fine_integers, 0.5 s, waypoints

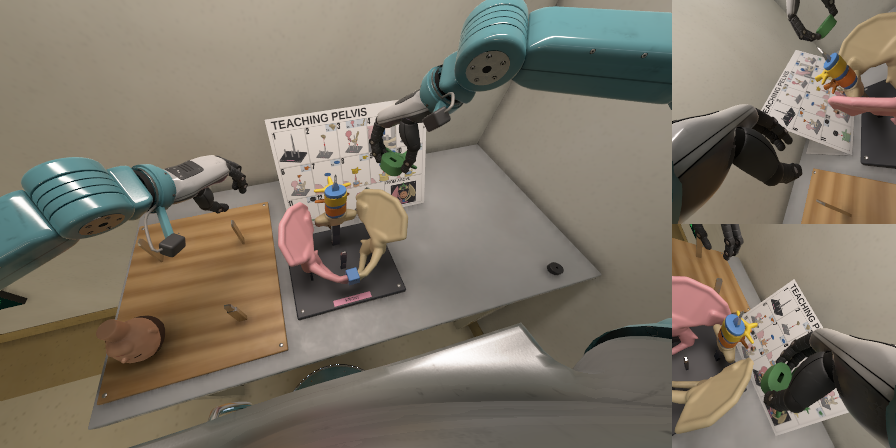R 473 -222 262, -10 -7 -99, 89 45 -12, 40, tips 15 18 124, 24 74 125, 6 73 125. L 500 100 220, 31 -11 -95, -66 69 -29, 32, tips 15 -23 125, 23 -70 126, 7 -70 125. Base. Head -15 55. Camera 143 -19 576, 55 -15 -82, -26 -97 0
47306,-22203,26173,-16175,-26311,1743,4044,1513,1818,12450,2435,7381,12542,613,7341,12537,49952,9998,21989,-11041,26585,-3182,3175,1480,-2343,12457,2348,-7036,12579,653,-7000,12523,0,0,0,-2605,9616

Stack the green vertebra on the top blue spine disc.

48793,-15535,29620,-7910,-30179,1880,2565,1613,3128,12244,2354,6723,12440,605,6649,12367,49952,10006,21983,-11040,26585,-3186,3150,1493,-2323,12460,2351,-7041,12577,651,-7068,12547,-17,8,0,-2604,9614
